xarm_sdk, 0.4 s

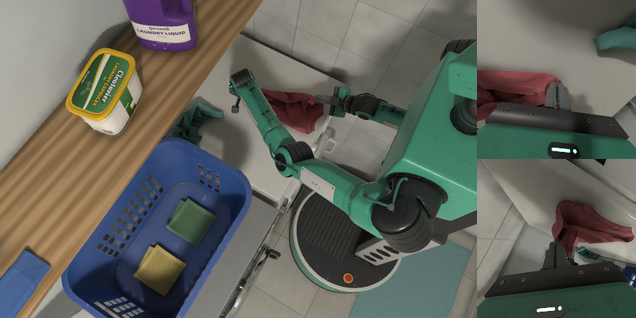R 419 -243 82, 88 -5 -48, -25 81 -53, 2. L 678 -114 40, 4 -18 -98, 100 -1 4, 3. Base. Camera 293 577 1403, 19 -31 -93, -87 -49 -2
right.set_servo_cartesian([418.7, -242.7, 82.3, -132.2, 44.3, -125.5])
right.set_gripper_position(18)
left.set_servo_cartesian([678.5, -113.7, 40.1, 177.8, 10.4, 89.0])
left.set_gripper_position(26)
base.move(0.0, 0.0, 0.0)

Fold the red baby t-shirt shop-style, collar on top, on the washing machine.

right.set_servo_cartesian([423.2, -223.3, 75.4, -130.9, 42.7, -124.9])
right.set_gripper_position(0)
left.set_servo_cartesian([678.3, -113.5, 40.3, 177.9, 10.4, 89.0])
left.set_gripper_position(0)
base.move(0.0, -0.2, 0.0)
